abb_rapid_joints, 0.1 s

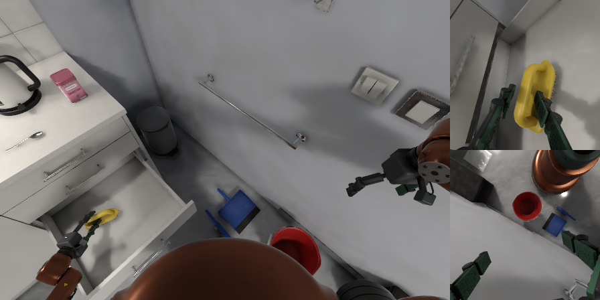R joints 127 121 -107 139 109 -92 41, 372 -449 518, 0 1 -100, -1 100 1, 138. L joints -21 49 -11 80 10 13 143, 428 626 79, 85 -3 -52, -51 -27 -82, 43. Torso joints 310. Camera 143 -1 1119, 54 -1 -84, -2 -100 0
T_ROB_R: MoveAbsJ [127.0,121.0,-107.0,139.3,108.6,-92.4,40.8], vmax, fine, tool0;
T_ROB_R: g_MoveTo 138.0;
T_ROB_L: MoveAbsJ [-21.1,48.9,-10.9,80.1,10.0,12.9,143.1], vmax, fine, tool0;
T_ROB_L: g_MoveTo 43.2;
Set_torso [309.7];

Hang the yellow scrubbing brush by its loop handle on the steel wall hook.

T_ROB_R: MoveAbsJ [127.1,121.0,-106.9,139.3,108.7,-92.5,40.8], vmax, fine, tool0;
T_ROB_L: MoveAbsJ [-20.3,48.3,-10.7,79.1,7.0,12.8,145.6], vmax, fine, tool0;
